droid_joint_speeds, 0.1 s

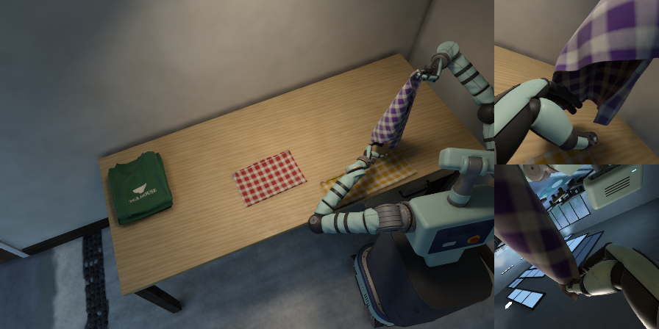R joints 131 35 -80 35 -8 113 -20, 514 48 1371, 0 98 20, -100 0 0, 0, tips 12 36 105, 18 41 105, 2 42 107. L joints 26 59 -15 136 65 -36 101, 459 98 954, 2 -97 -23, -100 -2 0, 40, tips 13 -13 104, 18 -66 105, 4 -66 105. Torso joints 152. Base. Camera -332 757 2394, 51 -1 -86, -18 -98 -9

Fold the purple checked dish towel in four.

[0.00, 0.00, 0.00, 0.00, 0.00, 0.00, 0.00, 1.00, 0.000, 0.000, 0.000, 0.000, 0.000, 0.000, 0.000, 0.000, 0.000, 0.17, -0.19, -0.07, 0.05, -0.16, -0.28, 0.26, 0.50, 0.000, 0.000, 0.000, 0.000, 0.000, 0.000, 0.000, 0.000, 0.000, 0.000, 0.000, 0.000, 0.00]
